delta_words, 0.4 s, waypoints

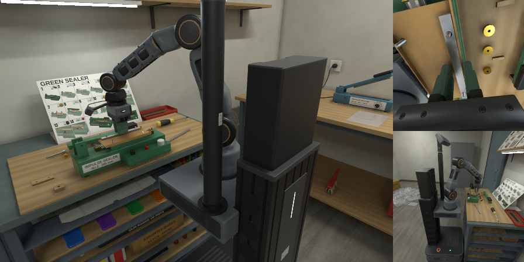R -300 354 862, 0 100 0, -64 0 76, 21. Base. Camera 467, -1 39 92, 100 2 0

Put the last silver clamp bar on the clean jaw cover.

R right 9 up 15 away 6 ccw 1 B500500500
